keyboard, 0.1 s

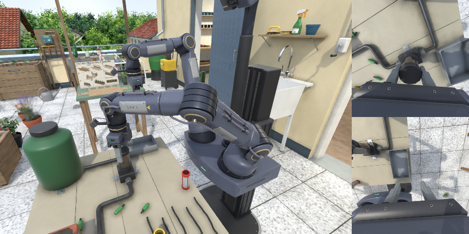R -197 310 822, 0 100 0, -43 0 90, 54. L -219 453 568, 1 100 0, 11 0 99, 51. Base. Camera 1386, -1 45 89, 100 1 0

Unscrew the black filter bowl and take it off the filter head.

L> q8 x12
